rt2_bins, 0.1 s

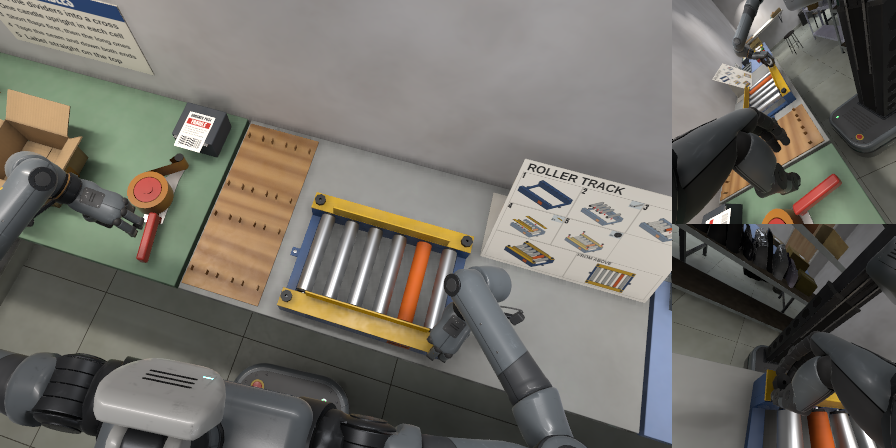R 315 -383 85, -1 -1 -100, -88 47 0, 20, tips 17 28 123, 25 64 125, 6 65 125, -14 43 56. L 399 382 210, 1 0 -100, 0 100 0, 43, tips 17 -17 124, 26 -76 125, 6 -76 125, -13 -40 66. Base. Camera 121 -177 1221, 35 8 -93, 21 -98 -1

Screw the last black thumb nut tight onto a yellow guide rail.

0 128 127 128 128 129 108 242 128 128 128 128 128 128 128 128 128 128 128 128 128 128 128 128 128 128 141 128 128 128 128 128 128 128 128 128 128 128 128 128 128 128
